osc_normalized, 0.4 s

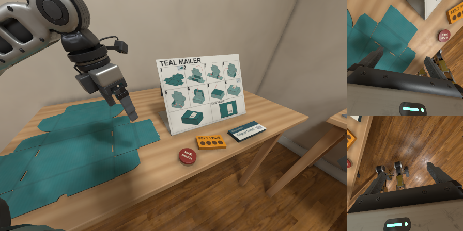R 315 -251 960, 8 0 -100, 0 -100 0, 110. L 337 269 951, 19 -7 -98, -35 -94 0, 110. Base. Head 20 35. Camera 123 30 1122, 77 28 -57, 34 -94 0

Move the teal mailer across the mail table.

[0.000, 0.000, 0.000, 0.000, 0.000, 0.000, -1.00, 0.000, 0.000, 0.000, 0.000, 0.000, 0.000, -1.00, -0.596, -0.027, 0.128, 0.000, 0.000]
